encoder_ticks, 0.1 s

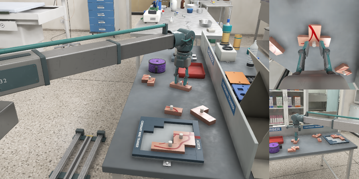R joints -45 90 251 265 0 -90 -23, 735 693 41, 0 0 -100, 93 -36 0, 32. Torso joints 585. Base. Camera 666 -429 537, -13 89 -44, 99 15 -1
1532,3068,251,265,2048,1025,1782,32,585,0,0,2048

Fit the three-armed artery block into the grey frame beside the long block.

1532,3066,251,265,2048,1027,1782,32,585,0,0,2048
